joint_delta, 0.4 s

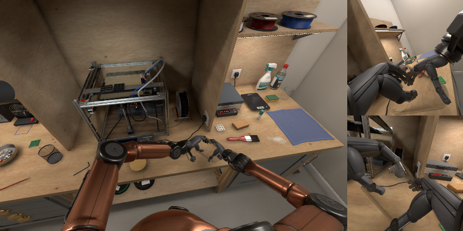R joints 87 89 58 100 38 -6 -101, 489 -290 93, 29 63 -72, 95 -30 12, 81, tips 13 -28 92, 17 100 98, 3 95 102, -10 95 99. L joints 7 98 38 76 -61 -16 2, 488 -261 141, -6 -65 -76, -67 59 -45, 37, tips 13 -15 104, 18 -65 105, 3 -64 105, -10 -66 102. Torso joints 230. Camera 60 -13 871, 69 -11 -72, -16 -99 0

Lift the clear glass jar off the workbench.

R492491490496515521513500t499501500i500498501m500497501r500497501 L496486495512517499496492t500497501i500505500m500504501r500505500
